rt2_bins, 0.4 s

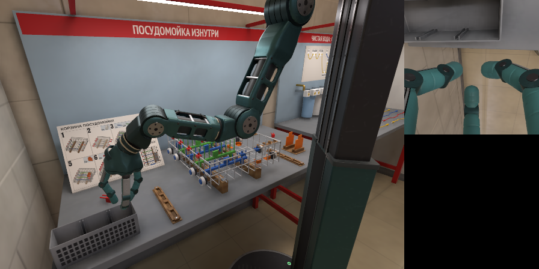R 496 307 160, 14 12 -98, -96 -22 -16, 26, tips 0 -21 153, 19 11 152, -18 11 152. Base. Camera 161 680 505, 25 -91 -34, -97 -25 -4

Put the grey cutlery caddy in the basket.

0 173 157 119 135 123 140 210 128 128 128 128 128 128 128 128 128 128 128 128
